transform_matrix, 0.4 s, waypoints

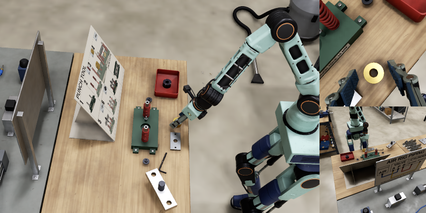R 535 -43 939, 35 -25 -90, -59 -81 0, 62. Base. Camera 739 1086 2410, -6 -63 -77, -100 0 8
matrix: 0.731 -0.586 0.349 0.535 -0.532 -0.810 -0.247 -0.043 0.428 -0.005 -0.904 0.939; gripper: 0.062
base: 0.000 0.000 0.000

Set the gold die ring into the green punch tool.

gripper: 0.001
